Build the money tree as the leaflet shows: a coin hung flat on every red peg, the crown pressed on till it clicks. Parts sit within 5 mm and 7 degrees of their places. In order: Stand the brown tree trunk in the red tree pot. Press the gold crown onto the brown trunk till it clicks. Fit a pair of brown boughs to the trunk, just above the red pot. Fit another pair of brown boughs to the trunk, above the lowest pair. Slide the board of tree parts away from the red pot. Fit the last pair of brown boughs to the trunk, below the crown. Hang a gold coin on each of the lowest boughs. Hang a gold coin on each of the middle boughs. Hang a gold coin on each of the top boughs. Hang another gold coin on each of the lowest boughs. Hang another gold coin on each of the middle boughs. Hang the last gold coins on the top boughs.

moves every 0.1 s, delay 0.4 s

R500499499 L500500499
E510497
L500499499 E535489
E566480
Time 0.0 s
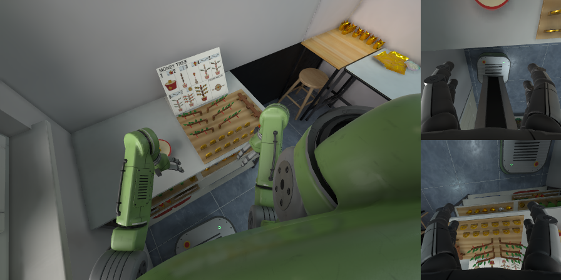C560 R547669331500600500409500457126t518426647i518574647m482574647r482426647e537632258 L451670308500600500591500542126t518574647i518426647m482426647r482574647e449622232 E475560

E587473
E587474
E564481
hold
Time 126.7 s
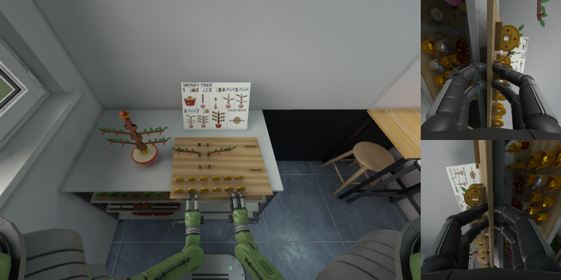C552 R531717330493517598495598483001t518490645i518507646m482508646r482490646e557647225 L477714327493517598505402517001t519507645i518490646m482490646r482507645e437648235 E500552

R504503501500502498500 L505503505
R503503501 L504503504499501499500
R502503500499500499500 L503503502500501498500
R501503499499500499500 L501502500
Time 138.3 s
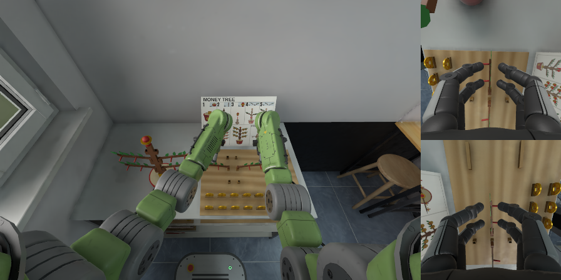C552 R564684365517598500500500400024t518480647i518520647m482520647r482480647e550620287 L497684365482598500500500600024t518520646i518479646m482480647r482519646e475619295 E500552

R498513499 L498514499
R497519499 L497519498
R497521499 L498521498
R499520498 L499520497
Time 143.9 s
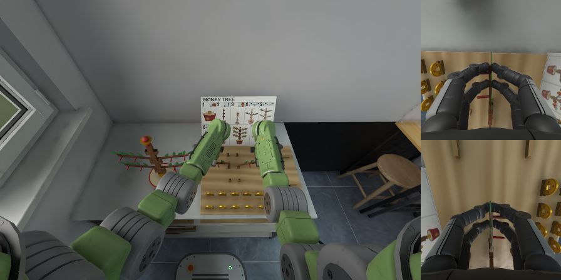C552 R563696364517599500500500400000t519495645i518504645m482507646r482492645e549624287 L496695364483598500500500600000t518506646i518491645m482492646r482507645e474622295 E500552

R499503498
R498501499
R498501499
R499502499
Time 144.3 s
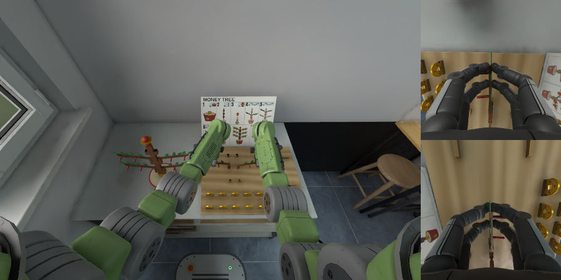C552 R563698364517599500500500400000t519495645i518504645m482507646r482492645e549624287 L496696364482598500500500600000t518506646i518491645m482492646r482507645e474622295 E500552

R499501499
R499500498
R499500498
R499500498
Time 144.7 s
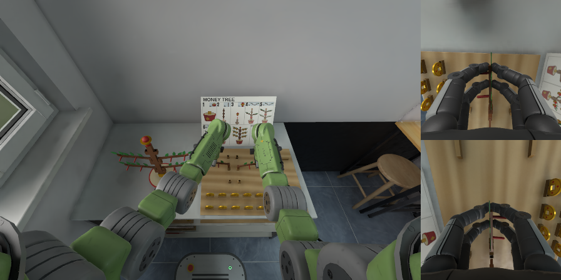C552 R563700364517599500500500400000t519495645i518504644m482507646r482492645e549625288 L496695364482598500500500600000t518506646i518491645m482492646r482507645e474622295 E500552

hold
hold
hold
R499497499
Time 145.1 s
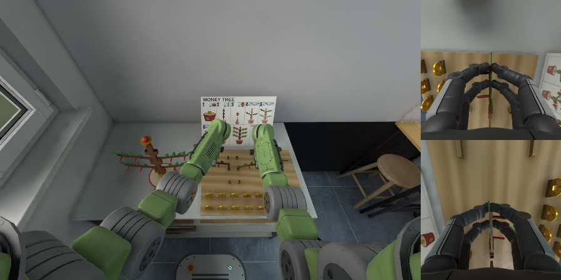C552 R563701364517599500500500400000t519495645i518504644m482507646r482492645e549625288 L496695364482598500500500600000t518506646i518491645m482492646r482507645e474622295 E500552

hold
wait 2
R499499499t500517490i500476485m500472483r500526486
Rt500503498i500495498m500494498r500505498
Rt500499500i500501500m500501500r500499500
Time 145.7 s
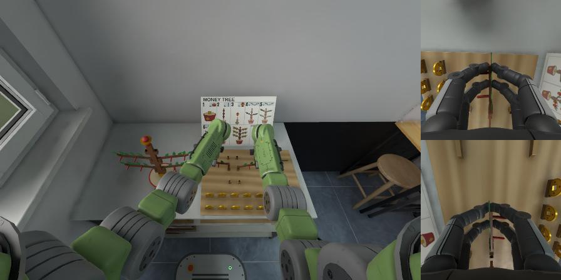C552 R563701364517599500500500400000t519495645i518504644m482507646r482492645e549625288 L496695364482598500500500600000t518506646i518491645m482492646r482507645e474622295 E500552

Rt500498500i500502500m500501500
Rt500496500i500504500m500501500r500499500
Rt500496500i500504500m500501500r500498500
Rt500492500i500510500m500508499r500492500
Rt500490501i500512501m500511499r500489500
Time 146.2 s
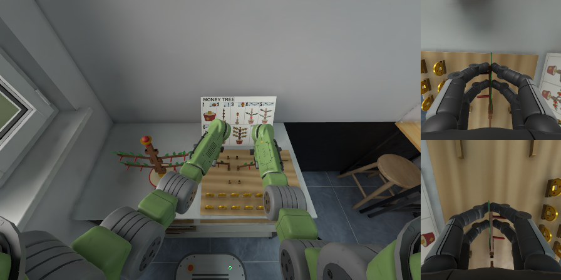C552 R563701365517599500500500400000t519494645i518505645m482509647r482490646e549625288 L496695364482598500500500600000t518506646i518491645m482492646r482507645e474622295 E500552

Rt500491501m500509500r500492501
Rr500497501
Ri500502501
Rt499500500
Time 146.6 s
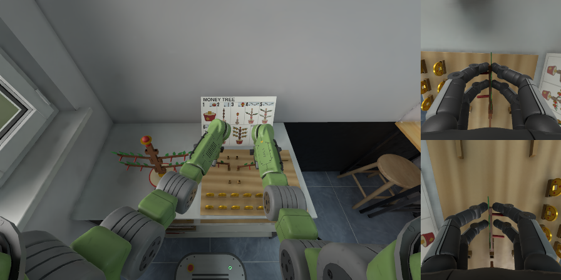C552 R563701365517599500500500400010t519486646i518513645m482514646r482485646e549625288 L496695364482598500500500600000t518506646i518491645m482492646r482507645e474622295 E500552

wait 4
R499499498
Lt501471480r500462473
hold
hold
R499492499 L495498500
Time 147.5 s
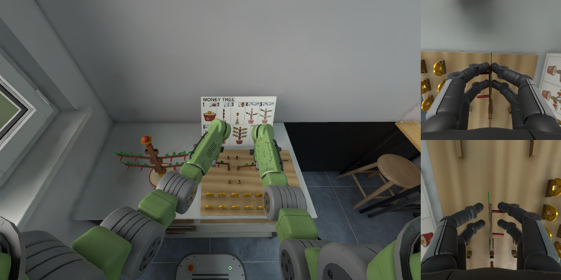C552 R563701365517598500500500400025t518480646i518520647m482520647r482480647e549625288 L496695364482598500500500600000t518506646i518491645m482492646r482507645e474622295 E500552

R499485499 L491497502
R497477499 L487496504
R493475499 L485495505
R483485500 L486495504
R474499499499500500500 L488496503
